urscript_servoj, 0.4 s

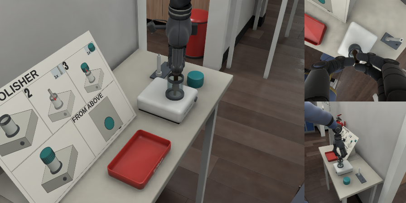R joints 145 7 -118 110 -54 42 -124, 606 110 1016, 5 -3 -100, 74 -67 6, 0, tips 0 -13 158, 15 11 160, -15 8 160. Torso joints 454. Camera -2 685 1566, 61 -48 -63, -62 -78 0
servoj([2.5388, 0.1168, -2.0535, 1.9231, -0.9508, 0.7387, -2.1685])
rq_move(255)
set_thumb([0.000, -0.013, 0.158])
set_index([0.015, 0.011, 0.160])
set_middle([-0.015, 0.008, 0.160])
set_torso([0.454])

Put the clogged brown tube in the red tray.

servoj([2.6125, 0.1314, -2.0149, 1.8818, -0.9826, 0.8133, -2.2012])
set_thumb([0.000, -0.011, 0.158])
set_index([0.015, 0.009, 0.159])
set_middle([-0.015, 0.007, 0.159])
